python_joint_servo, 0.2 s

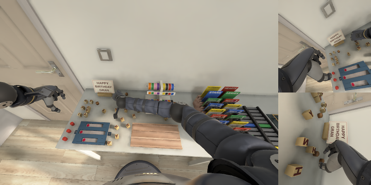R joints 51 3 -84 66 2 -53 22, 620 61 855, 50 -37 -79, 60 80 1, 20, tips 15 22 124, 15 71 125, 7 44 74, -10 40 66, -22 39 60. L joints 80 86 -79 134 61 -67 54, 440 321 1105, 0 0 -100, -100 0 0, 38, tips 15 -10 124, 15 -83 125, 6 -43 74, -10 -41 66, -22 -40 59. Torso joints 800. Base. Camera 127 -9 1506, 63 -8 -77, -13 -99 0
right.servo_j([0.890, 0.057, -1.464, 1.160, 0.041, -0.917, 0.381])
right.gripper.move(0.020)
right.move_thumb(0.015, 0.022, 0.124)
right.move_index(0.015, 0.071, 0.125)
right.move_middle(0.007, 0.044, 0.074)
right.move_ring(-0.010, 0.040, 0.066)
right.move_little(-0.022, 0.039, 0.060)
left.servo_j([1.394, 1.498, -1.384, 2.340, 1.060, -1.171, 0.942])
left.gripper.move(0.038)
left.move_thumb(0.015, -0.010, 0.124)
left.move_index(0.015, -0.083, 0.125)
left.move_middle(0.006, -0.043, 0.074)
left.move_ring(-0.010, -0.041, 0.066)
left.move_little(-0.022, -0.040, 0.059)
torso.move(0.800)
base.move(0.000, 0.000, 0.000)

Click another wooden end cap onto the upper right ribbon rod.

right.servo_j([0.892, 0.016, -1.478, 1.082, 0.019, -0.870, 0.367])
right.move_thumb(0.016, 0.022, 0.124)
right.move_middle(0.007, 0.044, 0.073)
left.servo_j([1.394, 1.496, -1.384, 2.341, 1.060, -1.173, 0.944])
left.move_thumb(0.015, -0.011, 0.124)
left.move_middle(0.006, -0.043, 0.075)
left.move_ring(-0.010, -0.040, 0.065)
left.move_little(-0.021, -0.040, 0.059)
